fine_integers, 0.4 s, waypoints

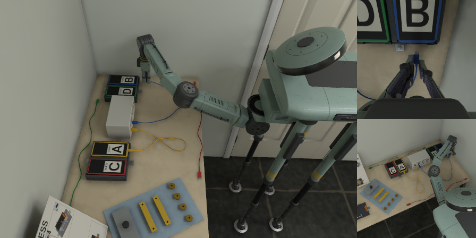R 769 -333 899, 0 0 -100, 1 -100 0, 11. Base. Camera 648 881 1983, -4 -65 -76, -100 0 5
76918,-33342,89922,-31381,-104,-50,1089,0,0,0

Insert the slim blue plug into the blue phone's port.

77467,-33270,89911,-31392,-124,-71,0,17,-5,-1
